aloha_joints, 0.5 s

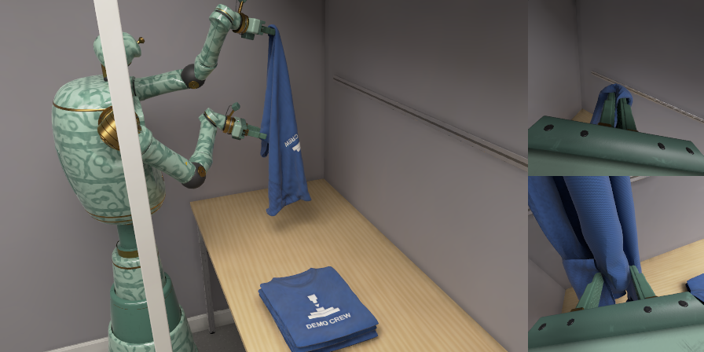R joints 41 -11 -55 88 -2 -108 94, 548 40 451, 92 -19 -34, -20 -98 0, 48. L joints 96 -16 -32 63 31 -130 87, 596 37 833, 89 32 -31, 34 -94 0, 6. Torso joints 547. Base. Camera 47 -1685 1072, 25 88 -41, 95 -30 -4
[1.682, -0.287, -0.560, 1.106, 0.548, -2.268, 1.513, 0.06, 0.720, -0.195, -0.954, 1.536, -0.039, -1.880, 1.641, 0.44, 0.547, 0.000, 0.000, 0.000]

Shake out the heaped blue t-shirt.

[1.682, -0.287, -0.561, 1.107, 0.547, -2.268, 1.513, 0.07, 0.719, -0.198, -0.952, 1.538, -0.039, -1.885, 1.639, 0.35, 0.547, 0.000, 0.000, -0.001]
